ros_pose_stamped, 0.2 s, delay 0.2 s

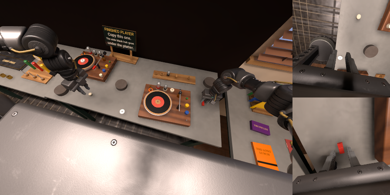R 576 -319 42, 0 0 -100, -2 100 0, 35. L 346 429 252, 0 0 -100, 99 -11 0, 26. Base. Camera 114 16 751, 47 12 -87, 25 -97 0
right_pose: {position: {x: 0.5764, y: -0.3194, z: 0.0424}, orientation: {x: -0.011, y: 1.000, z: 0.002, w: 0.000}}
right_gripper: {position: 0.0348}
left_pose: {position: {x: 0.3460, y: 0.4293, z: 0.2523}, orientation: {x: -0.743, y: -0.669, z: 0.002, w: 0.001}}
left_gripper: {position: 0.0260}
base: {forward: 0.0000, left: 0.0000, turn_left: 0.000}

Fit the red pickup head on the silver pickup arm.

right_pose: {position: {x: 0.5777, y: -0.3193, z: 0.0202}, orientation: {x: -0.012, y: 1.000, z: 0.002, w: 0.000}}
left_pose: {position: {x: 0.3459, y: 0.4294, z: 0.2523}, orientation: {x: -0.744, y: -0.669, z: 0.002, w: 0.001}}
base: {forward: -0.0001, left: 0.0000, turn_left: 0.000}
